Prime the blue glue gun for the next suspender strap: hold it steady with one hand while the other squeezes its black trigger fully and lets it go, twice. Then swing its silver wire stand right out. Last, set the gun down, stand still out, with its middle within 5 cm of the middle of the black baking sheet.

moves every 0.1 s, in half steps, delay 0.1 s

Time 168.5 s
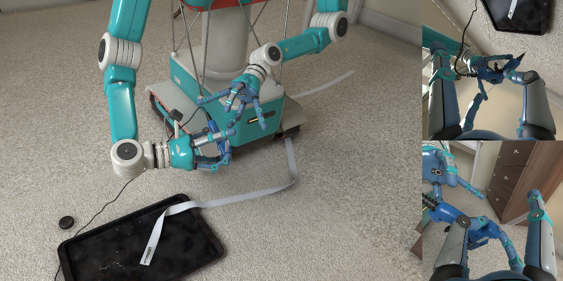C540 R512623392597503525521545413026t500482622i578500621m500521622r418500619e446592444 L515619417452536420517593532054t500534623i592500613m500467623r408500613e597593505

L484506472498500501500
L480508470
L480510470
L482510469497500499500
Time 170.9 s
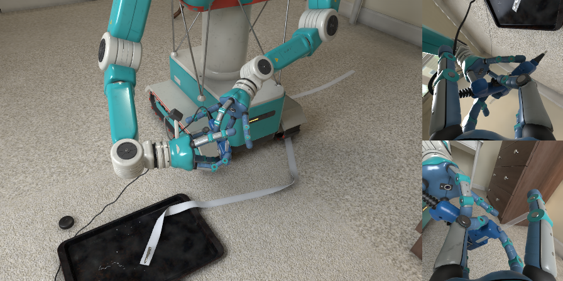C540 R512623392597503524521545413026t500481622i578500621m500520622r418500619e446592444 L508622404452535420517594530034t500525622i589500615m500478622r415500618e585589498

Lt500509500i503500497
Li504500497m500495500
Lt500499500m500499500
Lt500497500m500501500
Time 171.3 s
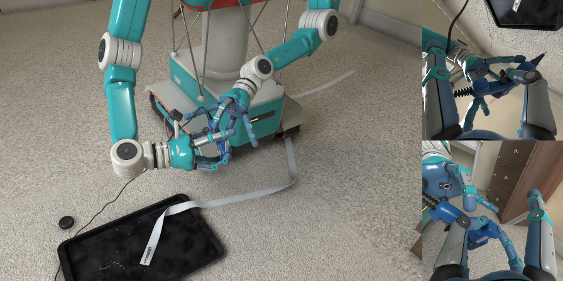C540 R512623392597503525521545413026t500481622i578500621m500520622r418500619e446592444 L508622404452534419517594530059t500537623i594500610m500465623r405500610e585589498

hold
L501500502t500498500m500501500
L501502502
L501502502
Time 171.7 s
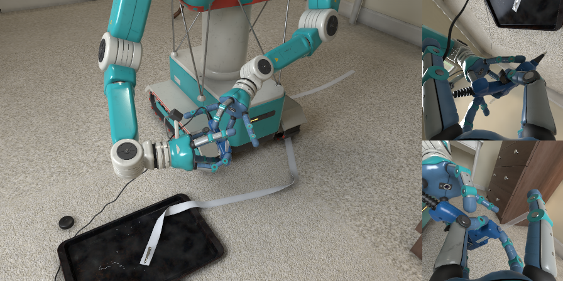C540 R512623392597503525521545413026t500481622i578500621m500520622r418500619e446592444 L508622405452535419517594530054t500534623i596500609m500466623r405500610e585589498

L501502502
hold
L501500502
hold
